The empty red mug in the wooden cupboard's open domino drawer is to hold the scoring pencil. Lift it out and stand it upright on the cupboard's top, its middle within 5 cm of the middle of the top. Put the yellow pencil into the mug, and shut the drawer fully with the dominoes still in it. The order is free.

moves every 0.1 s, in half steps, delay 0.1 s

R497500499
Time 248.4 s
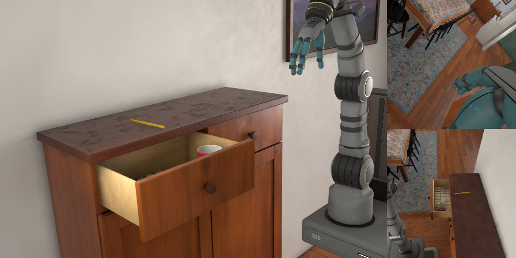C516 R567541496500600500427500432081t513490603i518589604m503590605e610563543

Rt500499500i500502500
Rt500493497i500508496m500505498
Rt499487493i500515491m500512493
Rt500483489i500518488m500513491
Rt499486489i500516489m500513491
Ri500512490m500511491
Rt499496496i500508492
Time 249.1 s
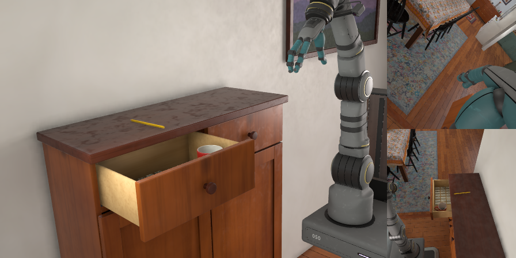C516 R567541496500600500427500432081t512473593i518605596m503603597e610563543

Rt501498498i500505494
Ri500503496
R495502503500502500500t501503503i500487508m500496504
R482510513500508500500t501509507i500486508m500490508
R466520526499516503500t500511508i501490505m500488509
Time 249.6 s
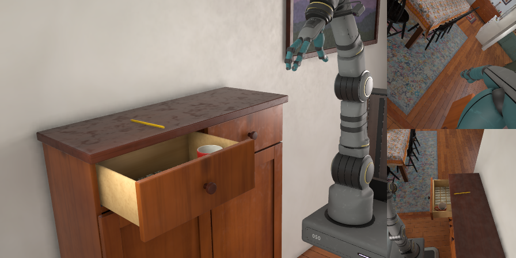C516 R567542496500600500427500432081t512469590i517606595m503610591e610563543

R445532542498526505500t500509506i501498500m500495504
R428542557497534508500t500506504i500502498m500495503
R418550565497538508500t500502502i500499500m500498501
R413554567497540508500t500492495i500503498m500499501
R411556568498542510500t500498498i500504497m500498501
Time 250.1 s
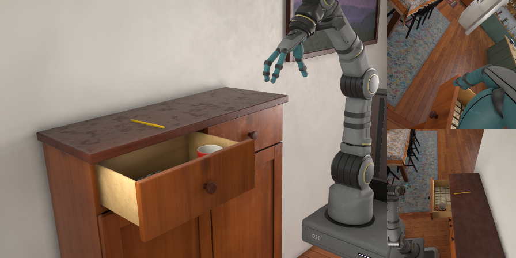C516 R554549506496600499414496449081t513482599i517592603m503598600e618563552

R409556569498542510500t500502501i500505497m500499501
R411556568498542510500t500506503i500504497m500499501
R411556568499540507500
R413560567499538507500
R413562567499536507500
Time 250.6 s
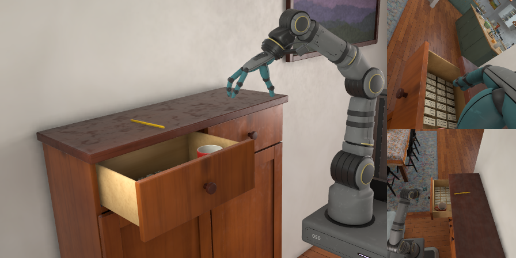C516 R534562522489599499403489480081t513482599i517593603m503597601e623564555

R414564564499532507500
R415566564499530507500
R420566559499526507500
R429562555499522507500
R445548542500516504500
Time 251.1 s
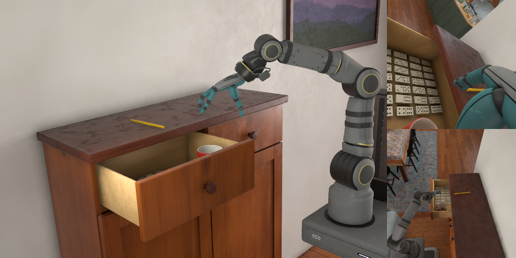C516 R515577538485599501401485505081t513483599i517593603m503597601e619563553

R460534528499510503500
R479516512501506502500
R491506504
hold
R498500501500500500500
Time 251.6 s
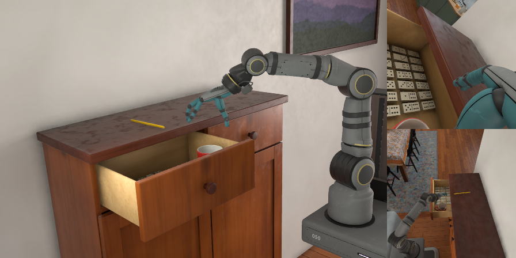C516 R507584544483598502402483513081t513483599i517593603m503597601e616563551

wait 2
R499500498
hold
R501512502501500502500
R501528506500502504500
R501550515502504508500
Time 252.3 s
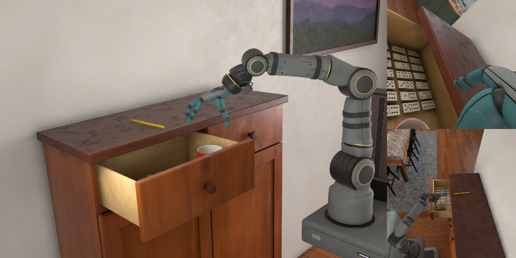C516 R507585544483598502402482513081t513483599i517593603m503597601e616563551

R503570521502506513500
R503580521501504511500
R503580512502502508500
R501574506
R500568500
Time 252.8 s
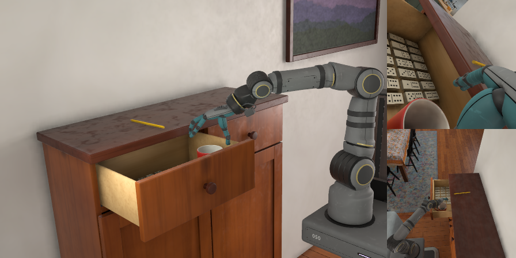C516 R507600548475597504405475516081t513483599i517593603m503597601e622563553

R500558500
R499548498
R498530501
Ri501505497
R500506500i501504497
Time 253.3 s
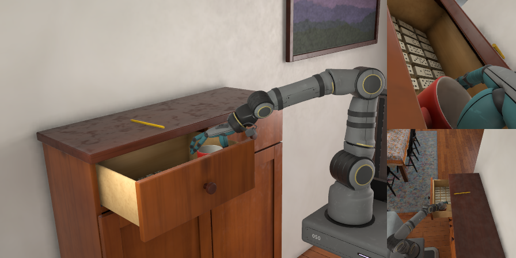C516 R507613548474597505405474516081t513483599i517595602m503597601e622563552

Rt500499500i501500499m500498501
Rt500505503i500493503m500493504
Rt500510505m500487504
Rt500512505i500494503m500487503
Rt500500499m500489501
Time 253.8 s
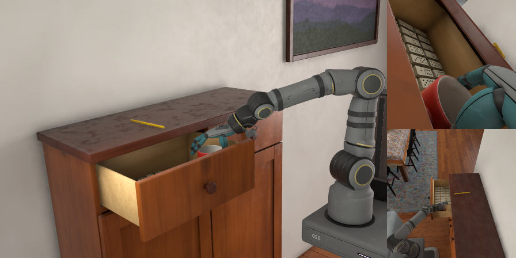C516 R507613548474596504405474516081t512486602i518594602m503590605e622563552

R497504499499500498500m500488500
R497504499t500508503i500490504m500499500
Rt500524505i499483505m500498500
Rt501537504i499476505m500494500
Rt501536502i499474505m500490500
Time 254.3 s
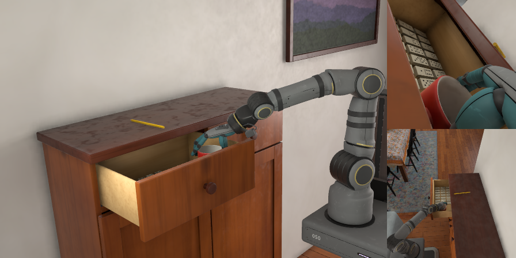C516 R507613548474596504405474516081t512492604i518592603m503581606e622563552

Rm500489500
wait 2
R497502499
R497492499e498488501
R497476499e498472501
R498454501e500458500
R500438500e503452501
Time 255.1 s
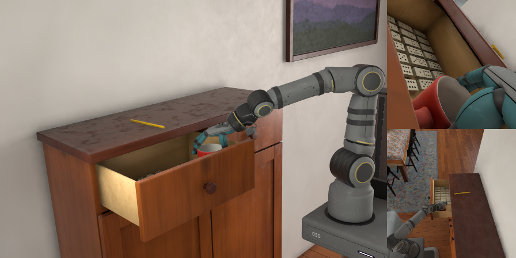C516 R507611548475597504405474516079t512493604i518590604m503581606e622561552

R500438500e503452501
R499444498e501452502
R497450499e500452500
R497452499e500452500
R500460500e499452498
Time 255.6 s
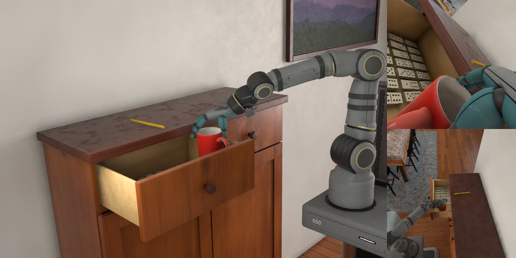C516 R507598548475597504405474516079t512493604i518590604m503581606e622550553

R500474500e499462498
Re499480498
hold
hold
Rt503534501i499477504
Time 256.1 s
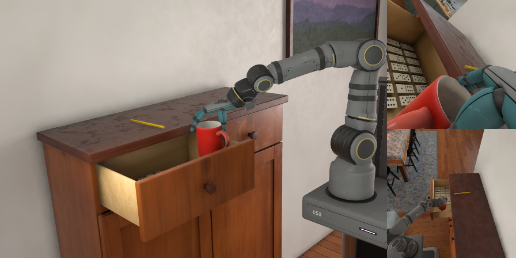C516 R508594548475597504405474516079t512493604i518590604m503581606e622543552

hold
hold
R499486498
R499468498
R499440498
R498416501
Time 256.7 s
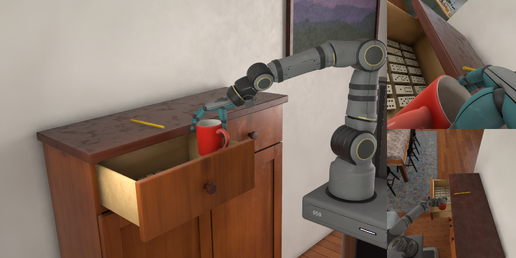C516 R508591548475597504405474516079t513494604i518589604m503581606e622543552

R497396504
R495388507500502500500
R484404530500504500500
R470432561500506500500
R456466588500508500500t500534501i499479504
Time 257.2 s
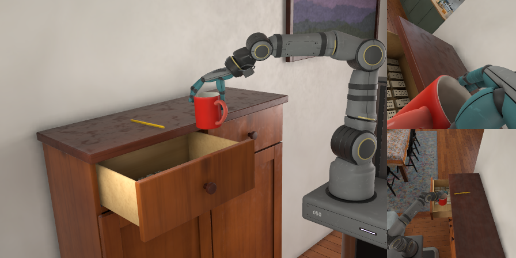C516 R507569550475597504405474517079t513494604i518589604m503581606e621543553

R451488600500510500500
R449500605501510502500
R449504605501510502500
R448506608501510502500
R447506606501510502500
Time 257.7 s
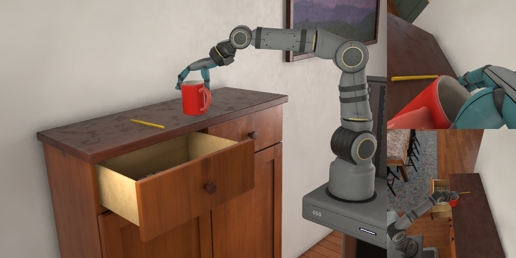C516 R496566573475597506406475524079t512494604i517589604m503581606e608543550

R448504608503510501500
R450504607502510499500
R454506598500510500500
R459510585501508502500
R470516561501506502500
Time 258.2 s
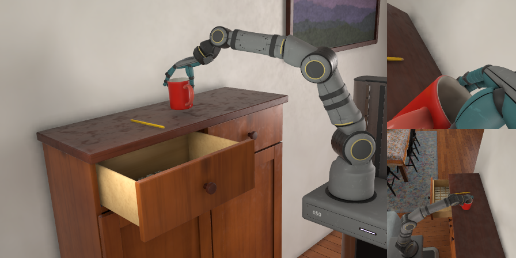C516 R485567598476597508408475531079t512494604i517589604m503581606e586549551

R481524538
R491528518
R496526506
R500516500
hold
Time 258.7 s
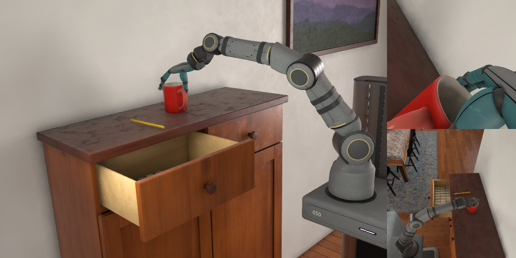C516 R480573608476597509409474533079t512494604i517589604m503581606e580553555

hold
R496506497t501530502i500481504
Rt500513502i500492502m500496500
Rt500499500i499500500m500501500
Ri500501499
R497504499t500499500i500501499m500501500
R497502499t501500500i500501499m500502500
R497500499t500499499i500503498m500504500
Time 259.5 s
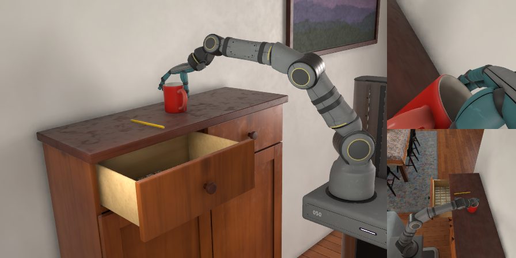C516 R481573607475597509409474533081t512490603i517592602m503583606e580553555

R497496499t501491496i500510494m500514496
R499486498t501490495i501508495m500512496
R499470498t501493496i501504498
R499450498t500499499i500499501
R500436496i500496502
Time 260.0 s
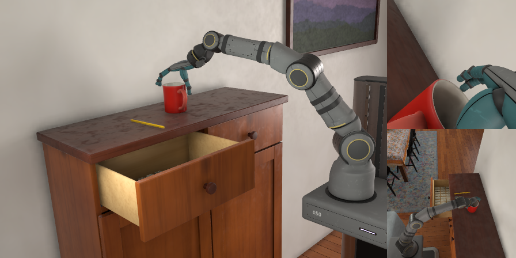C516 R480570607476597509409474533081t513481599i518601597m503596602e579554556

R504436480i500496503
R507444465i500497502
R507460459
R505474464
R503488479
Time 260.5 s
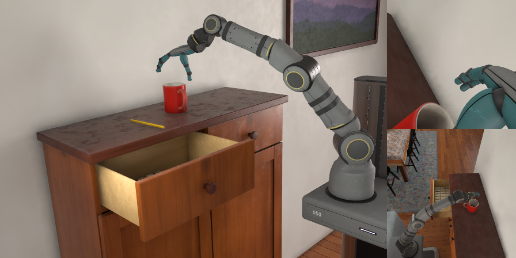C516 R481557602476597509409474533081t512482599i518596600m503597602e577555557

hold
hold
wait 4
R498498496
hold
hold
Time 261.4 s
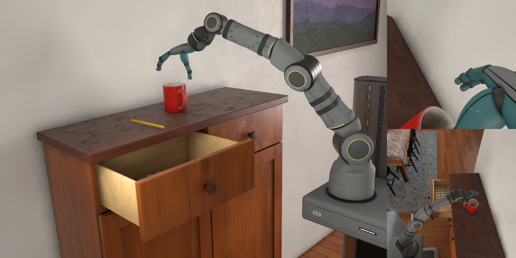C516 R482556600476597509409474533081t512482599i518596600m503597602e578554556

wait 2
Rt500501501i499499501m500494500
Rt501503502i498497502m500472498
Rt500505503i496494503m501452484
Rt500506503i496494503m502451467
Rt500505502m502470465
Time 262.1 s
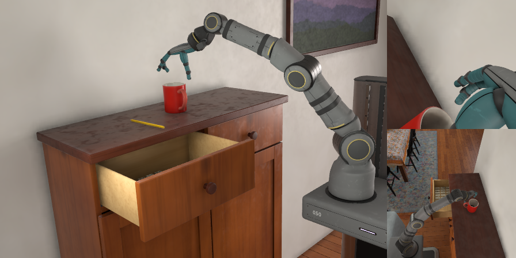C516 R482556600476597509409474533077t513485602i515592603m503557593e578555556

hold
hold
Rm500499497
Rt500502501i500499501
R497502495500496500500t500509500i500494501
R495506485500492500500t500513496i500489495m500500499
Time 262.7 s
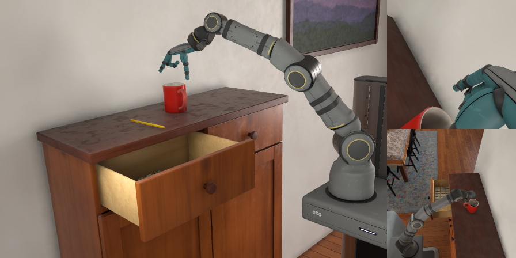C516 R482556600476597509409474533060t513490603i513588604m505537563e578555556

R490512471502484499500t500512494i500487490
R485520456503474496500i500489487
R483526446505466496500t500501493i500490491
R480532441505464496500t496495492i501490496
R480534436505462496500i501490499
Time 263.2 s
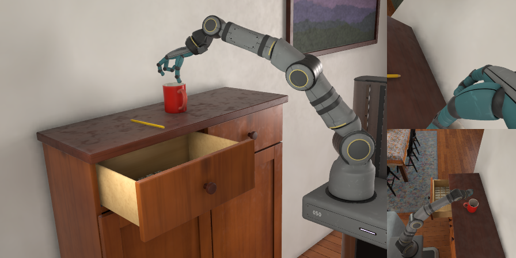C516 R479560593476597507405475518030t513510606i513568593m505537562e579554555

R477536435505460496500t499499489i501495500
R478538437503460496500t500507493i501495500
R476540438503460496500t501511495i501496500
R475544439503462496500t501510497
R472546438505462496500t501509499i500498500
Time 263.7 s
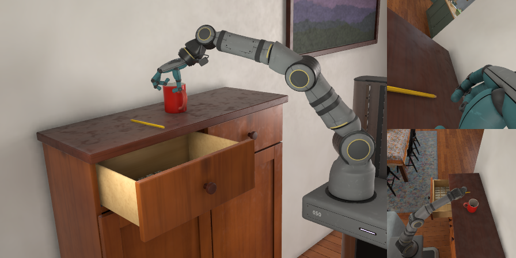C516 R474568578478597503403478487022t513513592i515558592m505537562e577555554

R469548442505462496500t500501499i500498499
R469548446503464496500t500504498i501491496m500500498
R473542458501470497500t500501500i499500500m501500500
R478532468502478499500t500503500i499503501m500500501
R487520482502488499500
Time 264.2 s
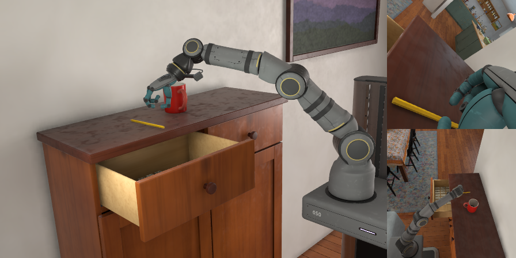C516 R467579565480598500411482459010t514521590i515551590m505537561e570561555

R493508490500494500500
hold
hold
R500500500
hold
R499510498
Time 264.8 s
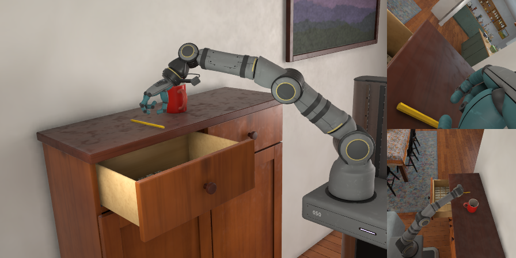C516 R465582563481598499413482454011t514523590i514556591m505537562e567564556

R498524496500502500500
R497536495
R498542496
R498538496
R501532497
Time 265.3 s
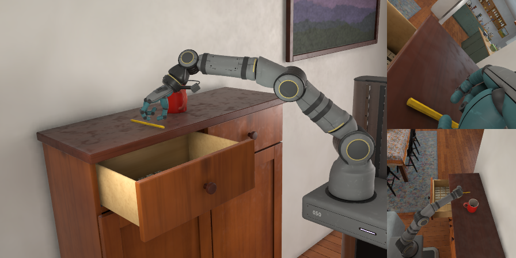C516 R465588563481598499413482455011t514523590i514556591m505537563e569562555

R501522497
hold
Rt501499502
Rt501501502i500497500
Rt501503502i500495500
hold
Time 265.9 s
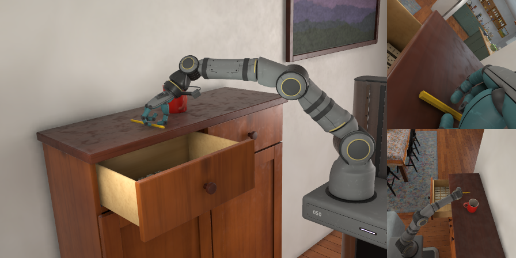C516 R466591562480598500413482455009t514525589i514556591m505537563e570561554

Ri501495500
Rt501502501i501495500
Ri501495500
Rt500502501i500495500
Ri500495500
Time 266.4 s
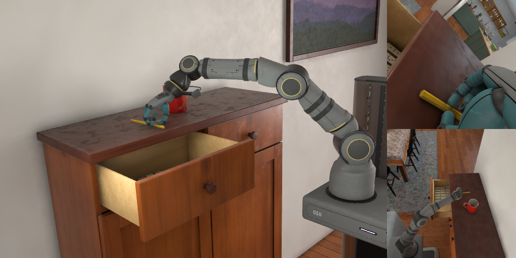C516 R466591563481598500413482455002t514528589i516548592m505537562e570561554

Rt501497502i500499500
Rt501500500i500498498m500500499
R496506497t501501500i501497498m500500497
R496500497
R496494497t501503500i501496498m500500497
R496488497m500500497
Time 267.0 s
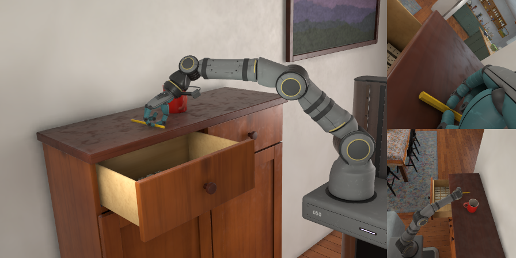C516 R465591562481598499413483455000t514528589i516545591m505537560e570561554

R499480498i500497499
R500470500t500504499i500497499m500500497
R500462500
R498460501i501496498m500500498
R500466500m500501498
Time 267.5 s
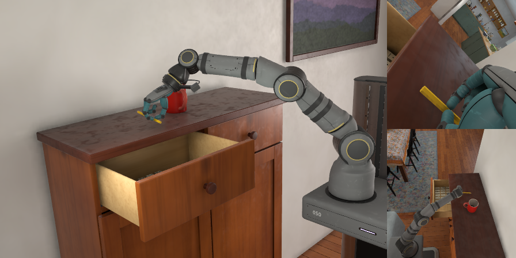C516 R465585562481598499413482454000t514529590i516545592m505537556e569562555

R500480500
hold
hold
hold
R504488503496504502500
R508476507490510503500
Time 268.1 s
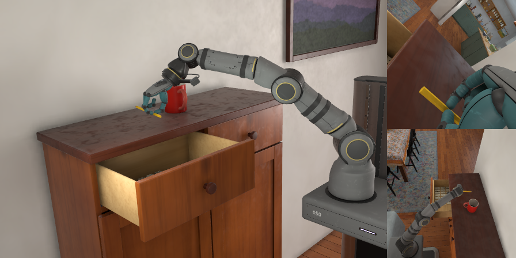C516 R465582562481598499413482455000t514530590i516545592m505538554e567564556

R513458514482516504500
R518448518475520503500
R522438523471524505500
R523434524470528506500
R523432524470528506500
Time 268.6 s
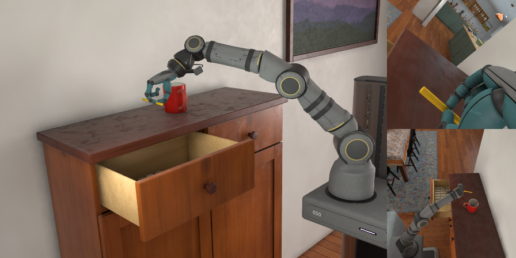C516 R468572565477597488408474469000t514530590i516545592m505538554e572560557

R521436525470528506500
R518440527467528505500
R513444527468528507500
R510450529468528507500
R506454530470528506500
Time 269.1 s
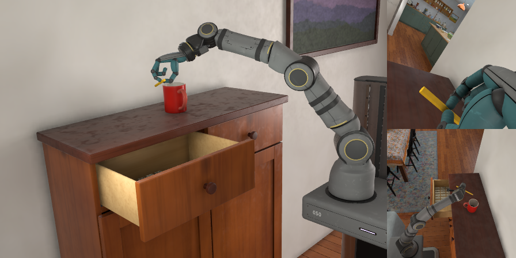C516 R473557571467589470406465499000t514530590i516545592m505538554e578555558

R503460530470528506500
R499464530468528507500
R495470531468528507500
R493472532468528507500
R493472532470528506500
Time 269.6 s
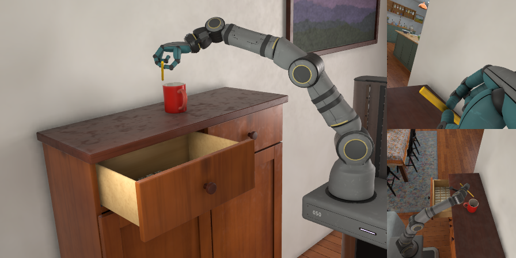C516 R473548578454578457411464529000t514530590i516545592m505538554e581553559

R493472530470528506500
R493472530468528507500
R493474530468528507500
R493476532468528507500
R493478532470528506500
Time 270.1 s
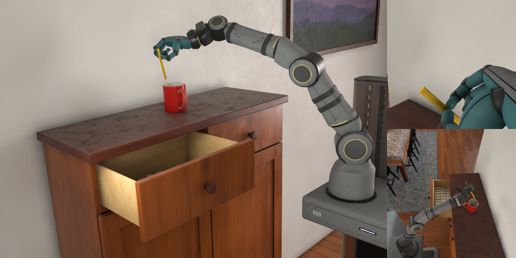C516 R471541585440563450423471556000t514530590i516545592m505538554e582552559

R495482531470528506500
R496484533470528506500
R498486532468528507500
R499490534468528507500
R499494534470528506500
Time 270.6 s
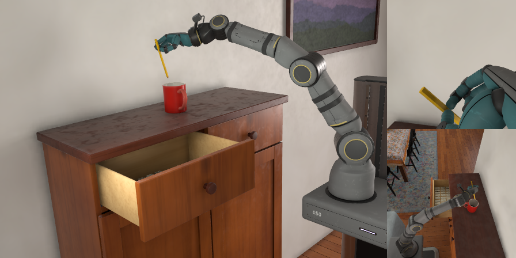C516 R470536594426546451439485578000t514530590i516545592m505538554e582552558

R501498533470528506500
R501500533470528506500
R501500530471526505500
R501500524478520504500
R499498516486514503500
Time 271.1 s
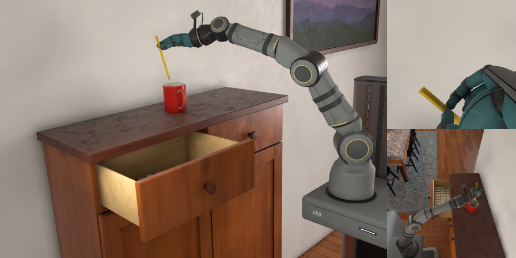C516 R470535602414531459458504591000t514530590i516545592m505538554e582552557

R499500507492508502500
Rt501504498i500497499
hold
hold
R499516498502500495500
